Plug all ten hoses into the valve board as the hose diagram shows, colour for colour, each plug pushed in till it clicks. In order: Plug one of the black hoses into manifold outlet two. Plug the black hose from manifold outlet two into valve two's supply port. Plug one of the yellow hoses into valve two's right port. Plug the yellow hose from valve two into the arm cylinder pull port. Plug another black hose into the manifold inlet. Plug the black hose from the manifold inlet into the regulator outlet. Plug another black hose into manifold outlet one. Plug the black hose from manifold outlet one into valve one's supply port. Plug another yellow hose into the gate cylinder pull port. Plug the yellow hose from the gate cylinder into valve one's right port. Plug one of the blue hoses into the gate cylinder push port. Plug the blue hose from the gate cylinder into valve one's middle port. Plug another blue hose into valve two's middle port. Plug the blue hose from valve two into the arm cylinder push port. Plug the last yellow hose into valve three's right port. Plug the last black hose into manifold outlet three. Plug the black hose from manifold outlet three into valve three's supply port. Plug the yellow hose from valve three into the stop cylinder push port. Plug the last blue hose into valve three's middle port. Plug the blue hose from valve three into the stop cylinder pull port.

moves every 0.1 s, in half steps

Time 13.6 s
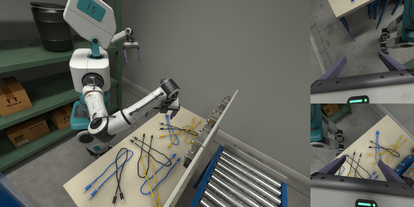C536 R525631401498591540600500505128e463606343 L463631586523591466417500444128e386608606

B515501566
B514501561
B512501555
B511501549
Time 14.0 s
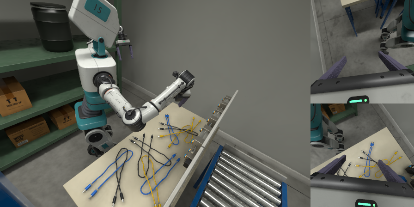C536 R540631427490591539597500523128e491606360 L445631598529591471429500430128e365608603

L500500500 B510500542
R501500498 B508500535
L503500499 B506500528
R499500497 B505500520
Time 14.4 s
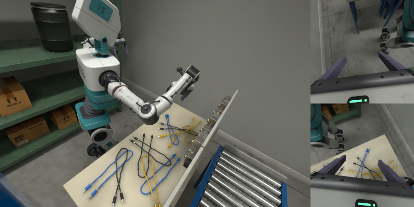C536 R547631443486591538594500533128e508606373 L435631603532591474437500423128e353609599

B503500512
R501500498 L503500499
R499500497 B501500495
B503500487
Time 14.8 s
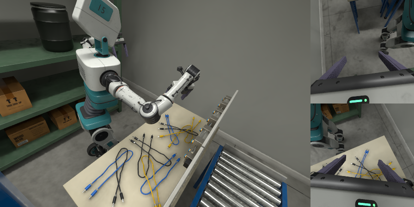C536 R547631443487591538594500533128e508606374 L436631603532591474436500423128e353609599

B505500479
B507500472
R501500498 B510500464
L502500501 B512500457
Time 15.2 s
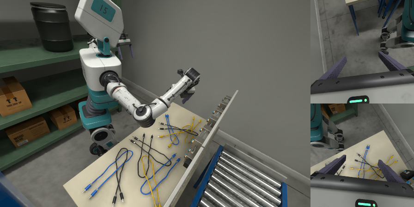C536 R547631431491591539597500524128e502606367 L451631602529591471429500429128e367609605

B513499450
L503500499 B514499444
B516499439
B517499434
